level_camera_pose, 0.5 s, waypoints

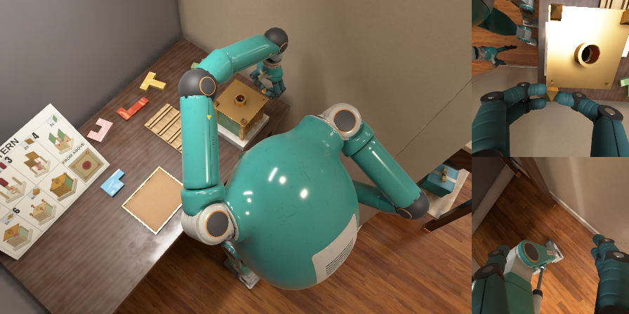R 335 1435 554, -26 92 31, 96 23 15, 126, tips 0 -75 146, 12 74 147, -12 74 147. L 129 1005 734, -1 100 -1, -80 0 60, 12, tips 0 16 129, 12 -13 131, -12 -13 131. Base. Camera 2012, 2 90 43, 100 -3 0
R584859388474592531596523515126t500500500i500500500m500500500 L532751434499600499420500560012t500500500i500500500m500500500 B500500500

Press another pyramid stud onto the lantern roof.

L532756434499600500420499560000t500483489i500515491m500515491
